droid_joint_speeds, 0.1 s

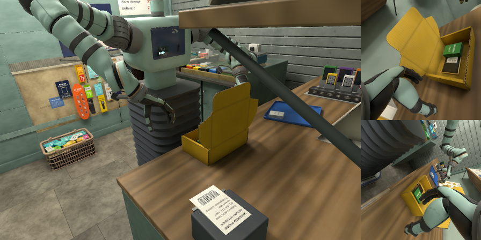R joints 115 86 -147 121 -20 18 56, 376 -279 1005, 31 -1 -95, 0 100 -1, 61, tips 13 2 105, 18 76 105, 3 76 105. L joints 42 42 -47 121 64 -92 67, 427 79 986, 1 0 -100, -86 52 -1, 63, tips 13 -2 104, 17 -78 105, 3 -78 105. Torso joints 338. Base. Camera 908 -609 1311, -72 55 -43, 63 77 -6

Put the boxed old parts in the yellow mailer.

[-0.01, 0.00, 0.01, -0.01, 0.00, 0.01, -0.01, 0.24, 0.000, 0.000, 0.000, 0.000, 0.000, 0.000, 0.000, 0.000, 0.000, -0.20, 0.69, 0.30, -0.21, 0.70, 0.92, -1.58, 0.21, 0.000, 0.000, 0.000, 0.000, 0.000, 0.000, 0.000, 0.000, 0.000, 0.000, 0.000, 0.000, 0.00]
